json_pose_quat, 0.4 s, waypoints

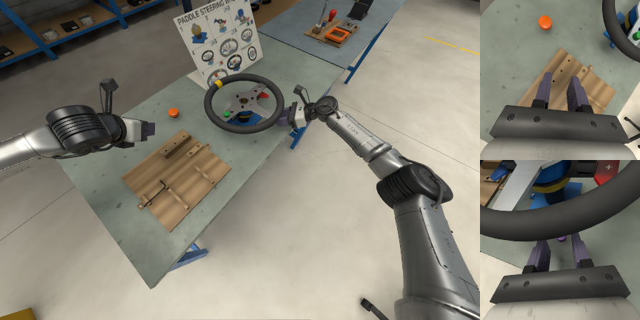R 685 -168 47, 25 82 -51, 96 -29 0, 38. L 529 286 179, 64 -14 -76, -21 -98 0, 29. Base. Head 0 63. Camera 223 0 564, 45 0 -89, 0 -100 0
{"right": {"position": [0.685, -0.168, 0.047], "rotation": [0.295, -0.698, -0.519, -0.396], "gripper": 0.038}, "left": {"position": [0.529, 0.286, 0.179], "rotation": [0.038, 0.932, -0.101, 0.345], "gripper": 0.029}, "base": [0.000, 0.000, 0.000], "head": [-0.001, 1.099]}

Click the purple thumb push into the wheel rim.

{"right": {"position": [0.689, -0.158, 0.039], "rotation": [0.293, -0.697, -0.519, -0.398]}, "left": {"position": [0.507, 0.328, 0.183], "rotation": [0.038, 0.934, -0.100, 0.342]}, "head": [-0.008, 1.098]}
